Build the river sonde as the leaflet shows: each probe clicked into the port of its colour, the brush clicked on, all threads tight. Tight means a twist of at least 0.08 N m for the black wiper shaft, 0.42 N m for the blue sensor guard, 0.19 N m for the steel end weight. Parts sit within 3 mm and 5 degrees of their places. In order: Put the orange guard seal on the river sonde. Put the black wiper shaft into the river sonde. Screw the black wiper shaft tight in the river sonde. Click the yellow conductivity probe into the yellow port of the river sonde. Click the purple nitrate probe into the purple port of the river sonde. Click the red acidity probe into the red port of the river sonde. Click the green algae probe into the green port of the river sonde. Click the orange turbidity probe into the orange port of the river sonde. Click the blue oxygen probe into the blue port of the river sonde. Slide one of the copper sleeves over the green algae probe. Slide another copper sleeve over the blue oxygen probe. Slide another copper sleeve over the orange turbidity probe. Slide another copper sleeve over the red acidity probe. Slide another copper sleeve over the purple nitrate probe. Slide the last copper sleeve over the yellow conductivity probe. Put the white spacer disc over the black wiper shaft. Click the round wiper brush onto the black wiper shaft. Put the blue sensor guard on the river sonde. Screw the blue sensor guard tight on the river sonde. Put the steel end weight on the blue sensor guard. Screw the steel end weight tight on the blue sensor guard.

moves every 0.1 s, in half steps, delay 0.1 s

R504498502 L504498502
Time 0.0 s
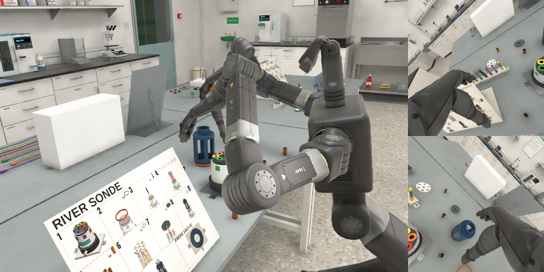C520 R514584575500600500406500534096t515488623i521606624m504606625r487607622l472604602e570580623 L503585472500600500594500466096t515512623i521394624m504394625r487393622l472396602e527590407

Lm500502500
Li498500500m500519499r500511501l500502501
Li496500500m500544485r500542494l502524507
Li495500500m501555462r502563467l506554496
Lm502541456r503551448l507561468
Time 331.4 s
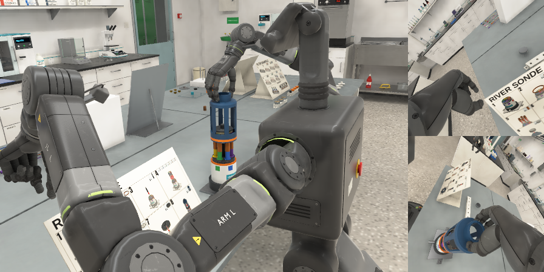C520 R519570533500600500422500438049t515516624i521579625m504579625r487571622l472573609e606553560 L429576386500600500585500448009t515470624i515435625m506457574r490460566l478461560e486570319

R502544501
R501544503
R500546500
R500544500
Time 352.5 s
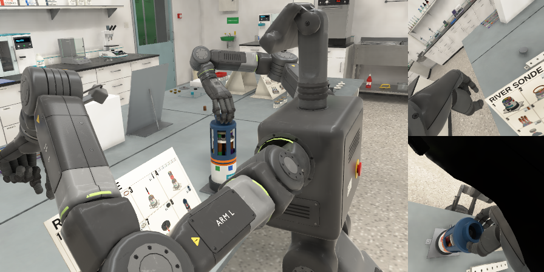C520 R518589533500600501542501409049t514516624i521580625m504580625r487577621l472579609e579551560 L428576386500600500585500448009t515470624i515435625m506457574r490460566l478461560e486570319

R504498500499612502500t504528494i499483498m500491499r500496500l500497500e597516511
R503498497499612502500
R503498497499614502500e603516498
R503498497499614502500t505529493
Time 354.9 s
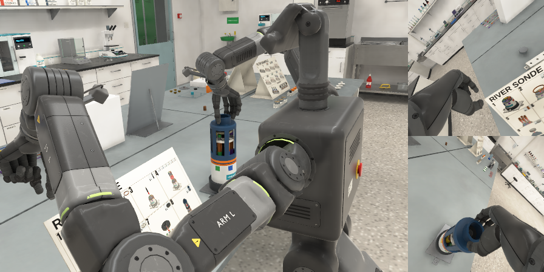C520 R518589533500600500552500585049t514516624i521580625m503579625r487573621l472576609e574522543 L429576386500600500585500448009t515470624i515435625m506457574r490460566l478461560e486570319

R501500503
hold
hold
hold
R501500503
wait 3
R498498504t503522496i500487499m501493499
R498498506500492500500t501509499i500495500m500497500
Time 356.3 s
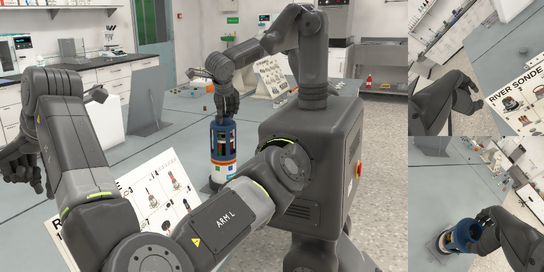C520 R518589533500600500514500599053t516514624i521582625m503581626r487574621l472577609e579524546 L429576386500600500585500448009t515470624i515435625m506457574r490460566l478461560e486570319

R503500499499388502500t499495500i500505500m500505500r500506500l500506500
R503500499499386502500t499494500r500510500l501508500e607580539
R502500501499388502500t500496500i500502500m501503500l501506500
R502498501502388501500i500499500
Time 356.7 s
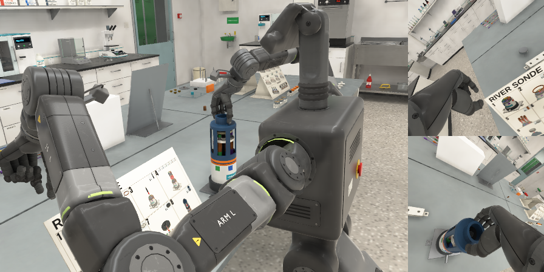C520 R518589533501600500438501579063t515508625i521586625m503585626r487583621l473585609e599536554 L429576386500600500585500448009t515470624i515435625m506457574r490460566l478461560e486570319

R501498503500392500500l500501500
R501500503499396502500l499502500e556568506
R501500503497400501500t500501500
R502500501497402501500
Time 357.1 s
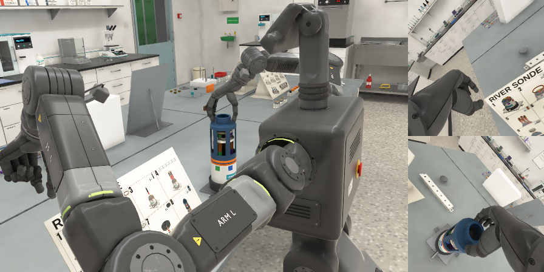C520 R519589533500600501401500514063t515508624i521585625m504585626r487586621l472587609e614553558 L429576386500600500585500448009t515470624i515435625m506457574r490460566l478461560e486570319

R499500502498402499500
R499500502499400502500
R499500502499396502500
R499500502500392500500
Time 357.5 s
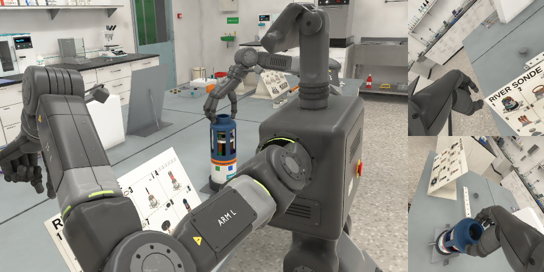C520 R519589533500600500416500446062t515508624i521585625m504585625r487586621l472588609e613557559 L429576386500600500585500448009t515470624i515435625m506457574r490460566l478461560e486570319

R499498502500388500500e418472509
R499500502500388500500
R499500502500386500500
R499500502501388498500e399482496
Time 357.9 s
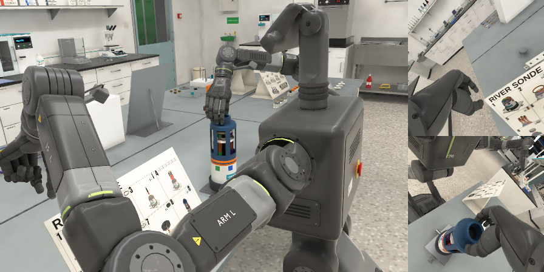C520 R519589533499600500479500402062t515508625i521585625m504585626r487586621l472588609e598553561 L429576386500600500585500448009t515470624i515435625m506457574r490460566l478461560e486570319

R499500502501388498500
R502500501501388498500e409484485
R502500501501404498500
R502498501503444499500
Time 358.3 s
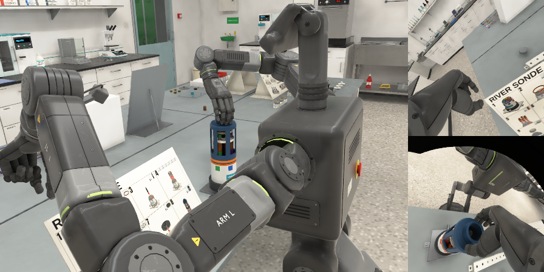C520 R519589533500600499555499416062t515508625i521585625m504585626r487586621l472588609e578550559 L429576386500600500585500448009t515470624i515435625m506457574r490460566l478461560e486570319

R501498503
R503500503502498501500
hold
hold
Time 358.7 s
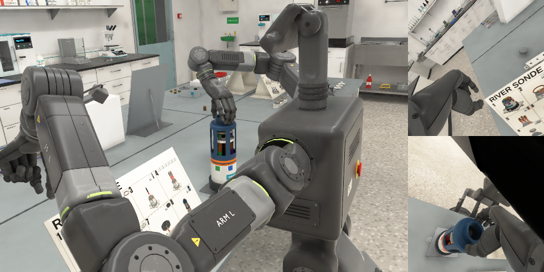C520 R518589533500600500567500426062t515508625i521585625m504585625r487586621l472588609e573549558 L429576386500600500585500448009t515470624i515435625m506457574r490460566l478461560e486570319

hold
R502498501t500501500i500499500m500498500r500498500l500497500
Rt500507500i500493500m500493500r500492500l500492500
Rt500512500i500488500m500488500r500488500l500487500
R502500501500508500500t500511500i500488500m500488500r500488500l500488500
R502500501500544500500t499500500i501500500m500500499r500496500l500497500
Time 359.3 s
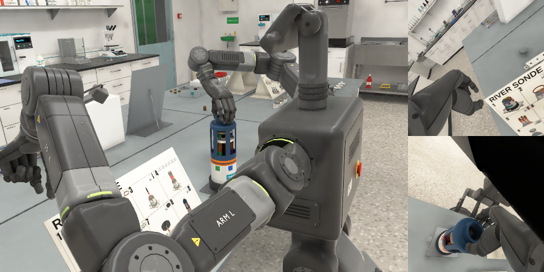C520 R518589533500600500567500426052t515513625i521580626m504579626r487579621l472580609e573549558 L429576386500600500585500448009t515470624i515435625m506457574r490460566l478461560e486570319

R501500503500584500500t501512498i500495499m500498498e563502511
R501500503500606500500t502525495i499489498m500496498
R502498501499610502500t504532492i499484497m500491498
R503498499499610502500t504530493i499483497e600516505
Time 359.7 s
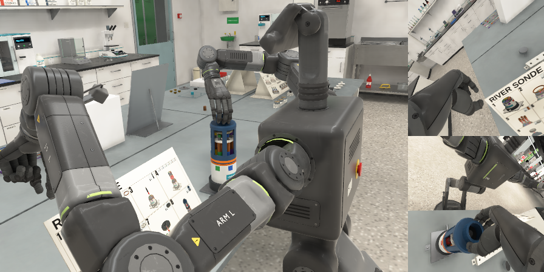C520 R518589533501600501524501403049t514515624i522580626m504579625r487574621l472576609e584550560 L429576386500600500585500448009t515470624i515435625m506457574r490460566l478461560e486570319

R503498499499610502500t504531492i499480496m500488498r500497500l500498500
R501498498500608500500
R501498498500610500500
R501498498499608502500m501489498e573516487
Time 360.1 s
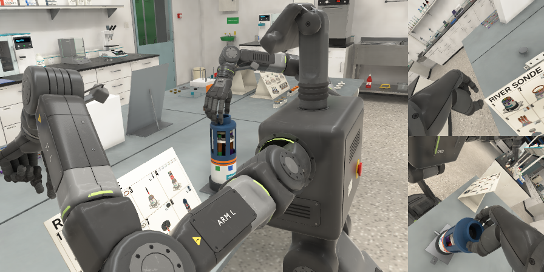C520 R519589533501600500441501419048t515516624i522579625m503578625r487572621l472575609e607556560 L429576386500600500585500448009t515470624i515435625m506457574r490460566l478461560e486570319

R499498497499606502500
R499498497500602500500
R498498499500602500500
R498498499500602500500
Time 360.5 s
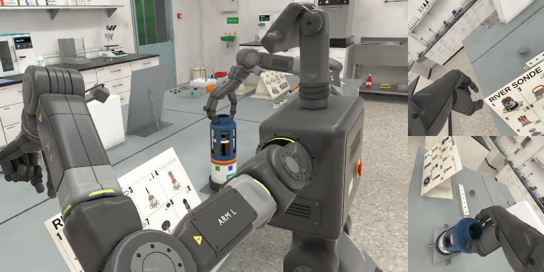C520 R519589533500600500404500472048t514516624i522579625m504579625r487572621l472575609e615557558 L429576386500600500585500448009t515470624i515435625m506457574r490460566l478461560e486570319

R498498499500602500500e479454493
R496498500502588501500t506531492
R497498501503568499500
R497496501501552498500
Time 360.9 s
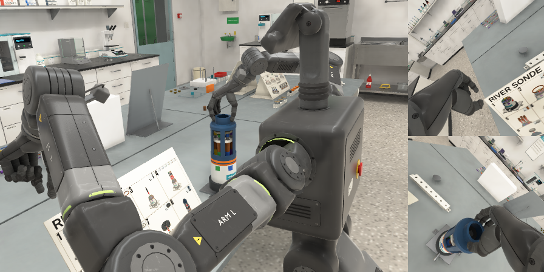C520 R519589533499600499408500540048t514516624i522579625m504579626r487572621l472575609e612550557 L429576386500600500585500448009t515470624i515435625m506457574r490460566l478461560e486570319

R497498501501546498500
R497498501501544498500
R497496501501546498500
R497496501501546498500t507532492i498481497e458454486
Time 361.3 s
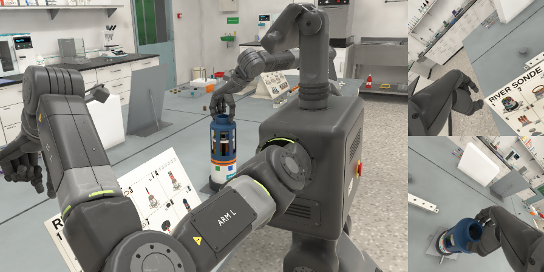C520 R519589533500600499427500569048t514516624i522579625m504579626r487572621l472575609e605543556 L429576386500600500585500448009t515470624i515435625m506457574r490460566l478461560e486570319

R497498501503546499500
R497496501503546499500
R497498501501546498500
R497498503500546500500
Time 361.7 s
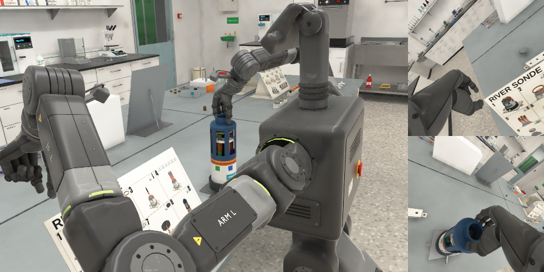C520 R519589533500600500453500588048t515516624i521579626m503579626r487572621l472575609e597535554 L429576386500600500585500448009t515470624i515435625m506457574r490460566l478461560e486570319

R497498503500544500500e457466479
R497498503501546498500
R497496503501546498500
R497498503501540498500
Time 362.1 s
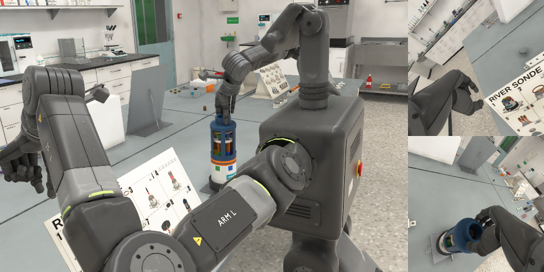C520 R518589533499600500482500598048t514516624i521579626m503579626r487572621l472575609e589529550 L429576386500600500585500448009t515470624i515435625m506457574r490460566l478461560e486570319

R498498504501530498500
R501500503500490500500t511531492i498481496m501488497
hold
R501498503
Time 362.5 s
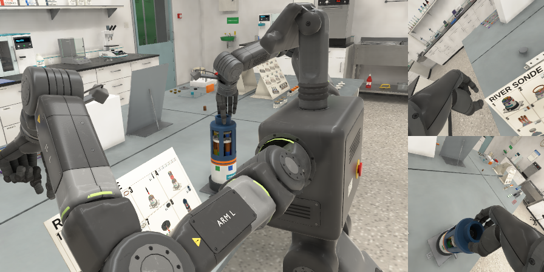C520 R518589533499600500497500600048t512516624i521579626m504579626r487572621l472575609e585527549 L429576386500600500585500448009t515470624i515435625m506457574r490460566l478461560e486570319

hold
hold
R497498501500506500500
R499498502500510500500
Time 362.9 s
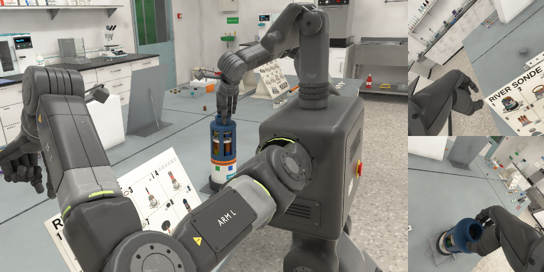C520 R518589533499600500492500600048t515516624i521579626m504579625r487572621l472575609e586528550 L429576386500600500585500448009t515470624i515435625m506457574r490460566l478461560e486570319

hold
Rt510532491
hold
hold
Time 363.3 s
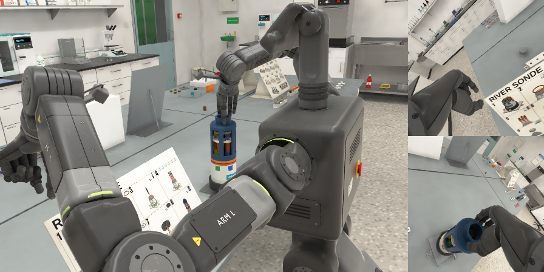C520 R518589533499600500495500600048t514516624i521579626m504579625r487572621l472575609e586528550 L429576386500600500585500448009t515470624i515435625m506457574r490460566l478461560e486570319

R499500502498528499500
R499500502498548499500e459478478
R497498501501540498500
Rt513532491
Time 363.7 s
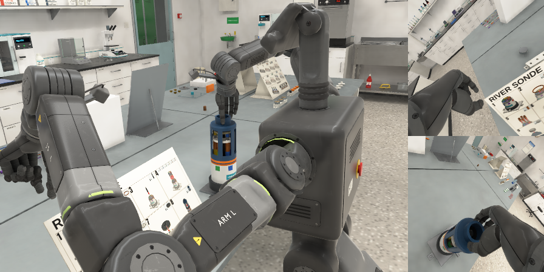C520 R518589533499600500514501599048t512516624i522579626m505580625r487572621l472575609e582526548 L429576386500600500585500448009t515470624i515435625m506457574r490460566l478461560e486570319

R504498502500506500500
Rt516531492i497480496m500486497
Rt513524495i498485497m500490498
Rt504508499i499495499m500497499
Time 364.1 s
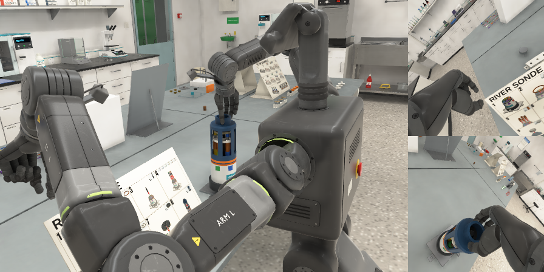C520 R518589533499600500516500599048t511516624i522579626m505580626r487572621l472575609e580525547 L429576386500600500585500448009t515470624i515435625m506457574r490460566l478461560e486570319

Rt499500500i500501500m500501500r500501500l500501500
Rt500499500i499501500m500501500r500502500l500502500
Rt500499500i499502500m500502500r500503500l500503500
Rt501498500i499502500m500502500r500503500l500503500
R501500503t501494500i500505500m500505500r500507500l500507500
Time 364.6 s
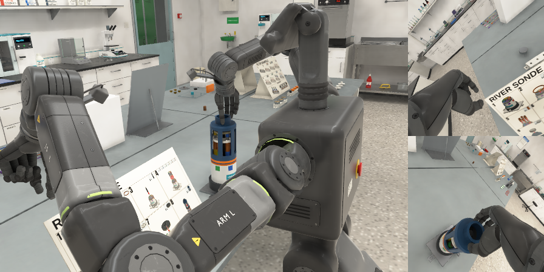C520 R518589533499600500518500598053t510514624i522582625m505582626r487574622l472577609e580525547 L429576386500600500585500448009t515470624i515435625m506457574r490460566l478461560e486570319

Rt503488500i500510500m500510500r500514500l501511500
Rt503488500i499511500m499511500r500516500l501512499
Rt503493500i499506500m499506500
Ri499501500m499501500
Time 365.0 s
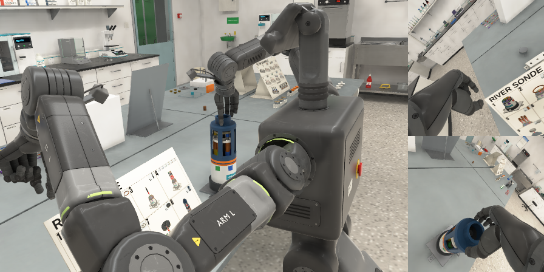C520 R518589533499600500518500598075t513502624i521592626m504593626r487589622l473590609e580525547 L429576386500600500585500448009t515470624i515435625m506457574r490460566l478461560e486570319

Rl500502500
R502496501
R502478501l500502499
R499458502
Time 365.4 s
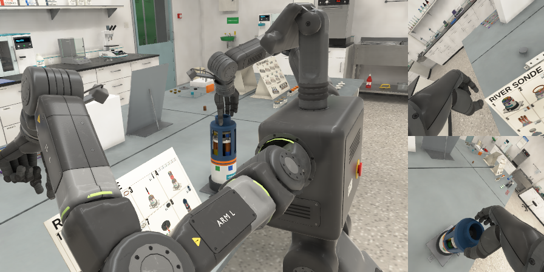C520 R518589533499600500518500598076t515501624i521592626m504593626r487592622l473591608e580525547 L429576386500600500585500448009t515470624i515435625m506457574r490460566l478461560e486570319

R496444500
R489444495500496500500
R467466486500486500500
R447492477500474500500
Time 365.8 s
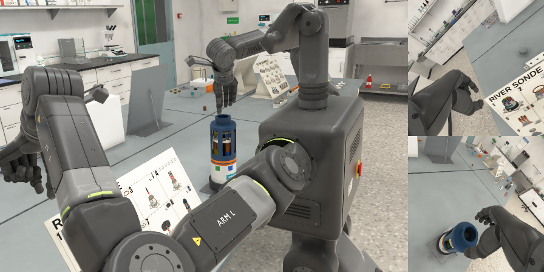C520 R516578532499600500516500599076t515501624i521592626m504593626r487592622l473590609e581522545 L429576386500600500585500448009t515470624i515435625m506457574r490460566l478461560e486570319

R430510470498464499500
R421516466500462500500e446498484
R419522466500462500500e442500482
R423524467499462502500e445506485
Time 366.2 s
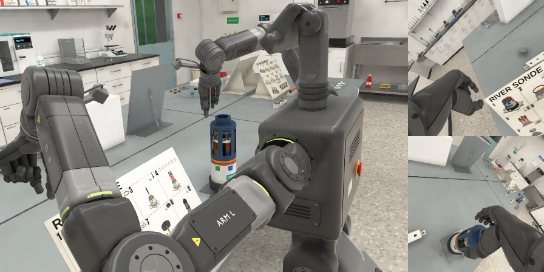C520 R501580525500600500492500600076t515501624i521592626m504593626r487592622l473590609e572521542 L429576386500600500585500448009t515470624i515435625m506457574r490460566l478461560e486570319

R425526468499460502500e448514489
R426532469499460502500e447518491
R426538469499462502500e447522491
R428542469499462502500e449524491
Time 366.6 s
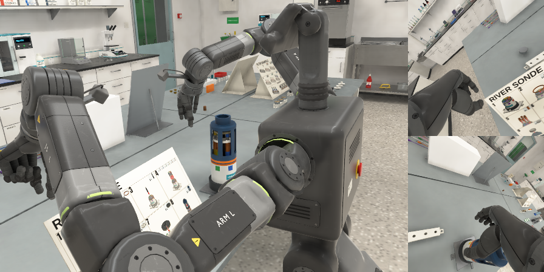C520 R485586518500600499465501594076t515501624i521592626m504593626r487592622l473590609e560523539 L429576386500600500585500448009t515470624i515435625m506457574r490460566l478461560e486570319

R433548469499462502500
R433550469499460502500
R434552472499460502500
R434552472499460502500
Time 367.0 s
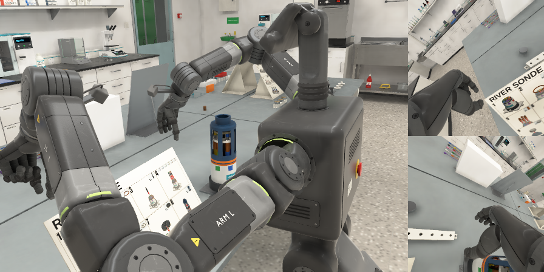C520 R471596512501600499440501580076t515501624i521592626m504593626r487592622l473590609e550529537 L429576386500600500585500448009t515470624i515435625m506457574r490460566l478461560e486570319

R434552472499462502500
R433552469499462502500e454536485
R435552470501462503500
R436552471501462503500
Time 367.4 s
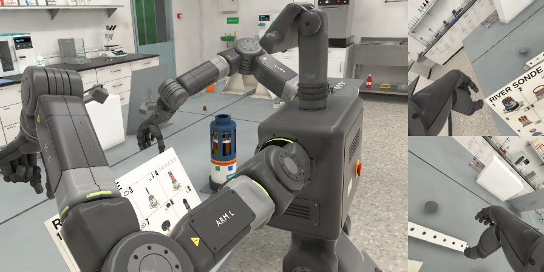C520 R456607505501600499421501561076t515501624i521592626m504593626r487592622l473590609e540537536 L429576386500600500585500448009t515470624i515435625m506457574r490460566l478461560e486570319

R435554470499462502500
R434552472499462502500
R434552472499460502500
R434552472499460502500e458554471
